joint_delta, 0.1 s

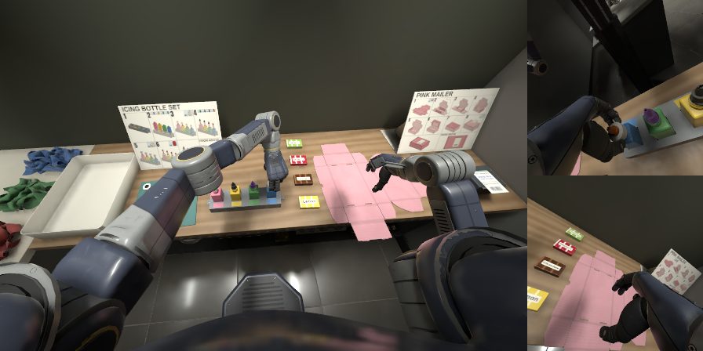R joints 97 50 -77 117 43 -81 19, 410 -402 217, 0 0 -100, 97 -26 0, 68, tips 15 5 125, 24 88 125, 6 89 125, -10 41 66, -21 39 60. L joints -21 73 -74 13 97 -104 -135, 474 -65 122, 0 -1 -100, 98 18 0, 27, tips 14 -25 124, 24 -66 125, 5 -67 125, -11 -43 56, -22 -42 51. Torso joints 720. Base. Camera 105 -8 711, 57 -4 -82, -7 -100 0

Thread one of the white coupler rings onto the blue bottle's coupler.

R498500500499499500501499t500500500i500500500m500500500r500500500l500500500 L517492506525500513537501t500502500i500498500m500498500r500500500l501501501 B500500500
